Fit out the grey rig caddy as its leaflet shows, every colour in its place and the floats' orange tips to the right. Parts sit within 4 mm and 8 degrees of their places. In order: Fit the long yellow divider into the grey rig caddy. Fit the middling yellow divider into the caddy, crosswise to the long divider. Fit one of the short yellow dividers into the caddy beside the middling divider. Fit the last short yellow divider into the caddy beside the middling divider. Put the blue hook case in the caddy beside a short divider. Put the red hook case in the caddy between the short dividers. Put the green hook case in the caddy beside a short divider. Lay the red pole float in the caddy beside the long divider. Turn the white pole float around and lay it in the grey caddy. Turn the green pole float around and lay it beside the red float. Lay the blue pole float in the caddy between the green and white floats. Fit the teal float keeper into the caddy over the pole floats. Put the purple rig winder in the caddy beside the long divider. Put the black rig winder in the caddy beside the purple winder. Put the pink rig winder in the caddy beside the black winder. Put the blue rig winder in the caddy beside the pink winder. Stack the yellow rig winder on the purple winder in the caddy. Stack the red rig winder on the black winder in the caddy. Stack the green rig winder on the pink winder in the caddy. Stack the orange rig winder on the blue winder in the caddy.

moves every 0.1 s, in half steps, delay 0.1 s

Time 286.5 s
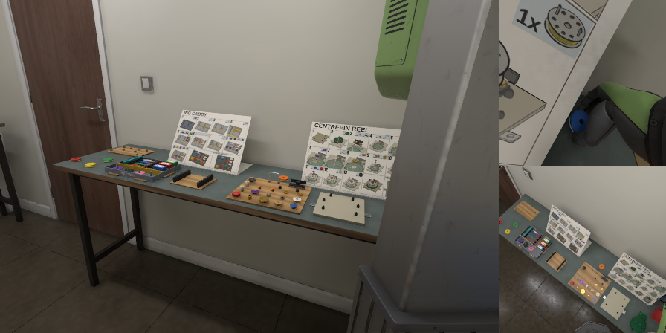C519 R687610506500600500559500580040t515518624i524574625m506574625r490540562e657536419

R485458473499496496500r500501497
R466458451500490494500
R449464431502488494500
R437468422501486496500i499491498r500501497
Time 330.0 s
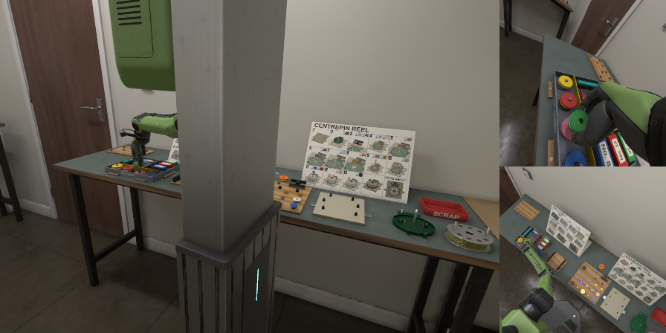C519 R379598534500600500444500583040t515519624i524574625m506574625r490543556e454540473

R500508500 B500500500
R499518502
R499520502
R500516500500500500500
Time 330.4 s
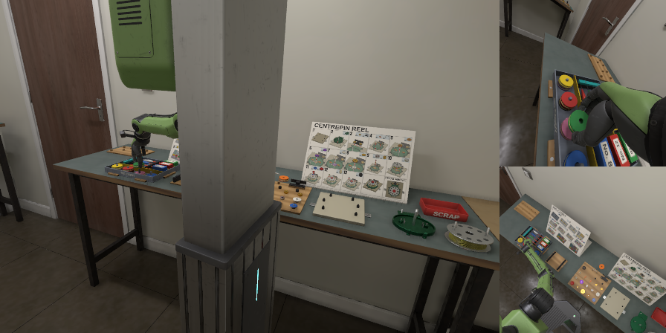C519 R379600534500600500444500583040t516519624i524574625m506574625r490543556e453539473

R501512498
R501510498
R500508500
R500508500500500500500
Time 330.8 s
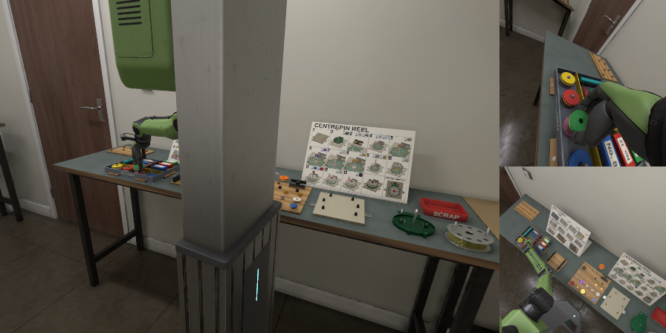C519 R379603534500600499444501583040t516519624i524574625m506574625r490543556e453539473

R500506500t500517496m499492498
hold
hold
hold
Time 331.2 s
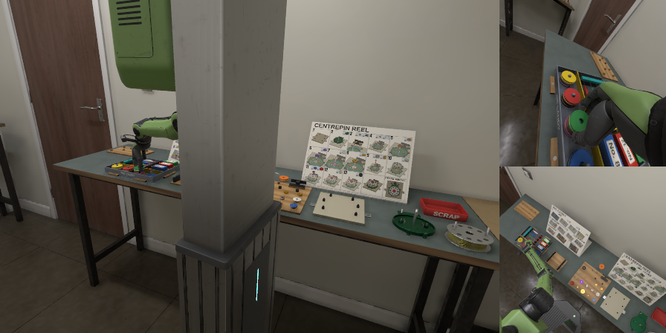C519 R379604534500600499444501583040t515519624i524574625m506574625r490543556e452539473

R500508500
R500516500500498500500
R500518500
R500512500
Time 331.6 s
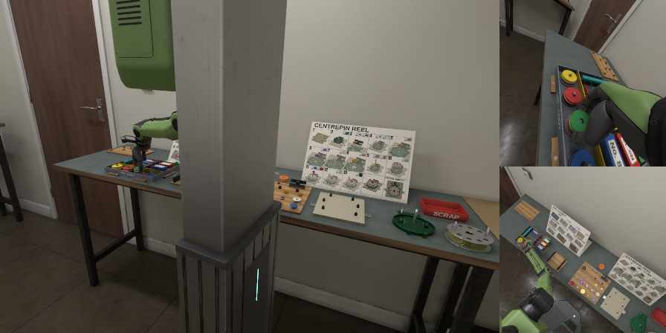C519 R379605534500600499444501583040t515519624i524574625m506574625r490543556e452539473

R500506500
hold
hold
Rt500513498i500493499m500494499
Rt500504500i500498500m500498500
